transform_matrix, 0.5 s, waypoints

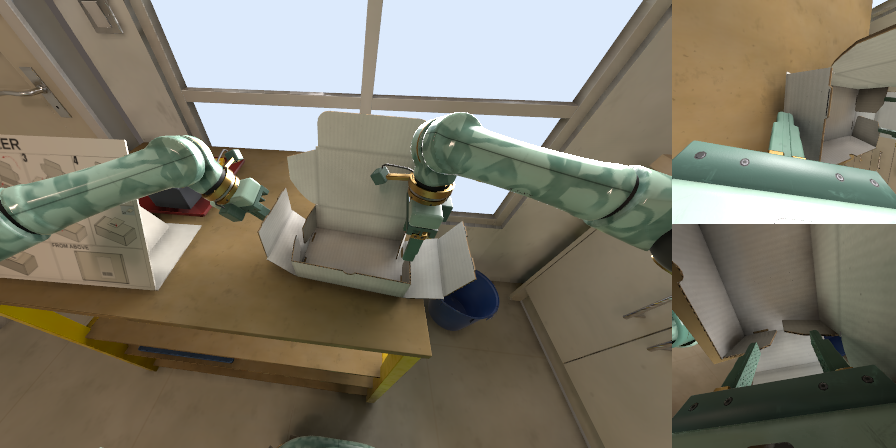R 514 -107 887, -1 1 -100, 99 -10 -1, 70. L 546 195 878, 23 -49 -84, -25 -86 44, 0. Base. Camera 198 10 1250, 69 8 -72, 11 -99 0
right matrix: 0.104 0.995 -0.009 0.514 0.995 -0.104 0.012 -0.107 0.011 -0.010 -1.000 0.887; gripper: 0.070
left matrix: 0.941 -0.247 0.232 0.546 -0.105 -0.865 -0.491 0.195 0.322 0.438 -0.840 0.878; gripper: 0.000
base: 0.000 0.000 0.000

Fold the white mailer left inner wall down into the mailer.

right matrix: 0.106 0.994 -0.032 0.514 0.994 -0.106 0.006 -0.109 0.003 -0.032 -0.999 0.873; gripper: 0.072
left matrix: 0.898 -0.250 0.363 0.551 -0.094 -0.913 -0.397 0.168 0.431 0.322 -0.843 0.901; gripper: 0.053
